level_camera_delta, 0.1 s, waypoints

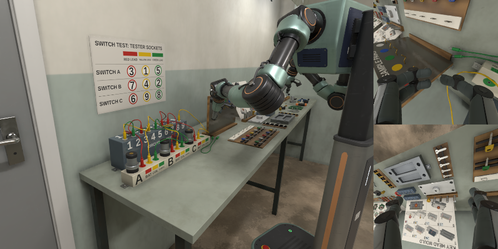R 628 196 1421, -11 89 43, -78 19 -59, 126, tips 0 -75 146, 12 74 147, -12 74 147. L 165 265 1130, 7 69 72, -41 68 -61, 14, tips 0 16 129, 12 -15 131, -12 -15 131. Base. Camera 420, 0 28 96, 100 -1 0

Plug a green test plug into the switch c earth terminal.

R501500500500500500500i500500500m500500500 L498520503478535524501t500500500i500500500m500499499 B500500500
